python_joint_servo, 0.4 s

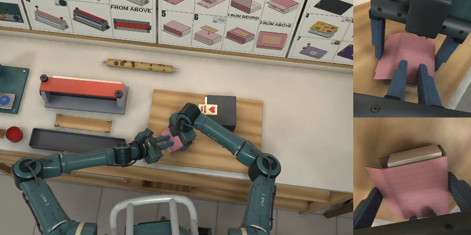R joints 68 18 -77 78 -102 85 117, 489 -28 31, -9 18 -98, -87 -50 -1, 93. L joints 73 42 -102 111 -144 22 40, 463 4 60, 41 -72 -56, -86 -51 1, 16. Torso joints 392. Base. Camera 46 -39 1496, 34 1 -94, 4 -100 0
right.servo_j([1.181, 0.320, -1.341, 1.361, -1.776, 1.484, 2.040])
right.gripper.move(0.093)
left.servo_j([1.271, 0.733, -1.785, 1.945, -2.521, 0.376, 0.698])
left.gripper.move(0.016)
torso.move(0.392)
base.move(0.000, 0.000, 0.000)

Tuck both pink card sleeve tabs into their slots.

right.servo_j([1.180, 0.315, -1.343, 1.353, -1.775, 1.485, 2.037])
right.gripper.move(0.092)
left.servo_j([1.329, 0.734, -1.805, 1.946, -2.457, 0.371, 0.677])
